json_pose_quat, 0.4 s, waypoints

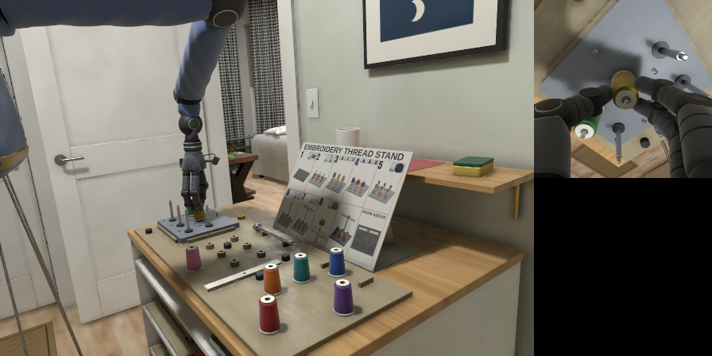R 623 100 93, -3 -3 -100, -60 -80 4, 24, tips 0 -23 176, 15 24 178, -15 24 178. Camera 344 -1099 422, 40 89 -21, 90 -42 -8
{"arm": {"position": [0.623, 0.100, 0.093], "rotation": [0.019, 0.948, -0.317, -0.011], "gripper": 0.024, "thumb": [0.000, -0.023, 0.176], "index": [0.015, 0.024, 0.178], "middle": [-0.015, 0.024, 0.178]}}

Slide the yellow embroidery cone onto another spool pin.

{"arm": {"position": [0.623, 0.100, 0.088], "rotation": [0.018, 0.948, -0.317, -0.010], "gripper": 0.026, "thumb": [0.000, -0.025, 0.176], "index": [0.015, 0.025, 0.178], "middle": [-0.015, 0.025, 0.178]}}
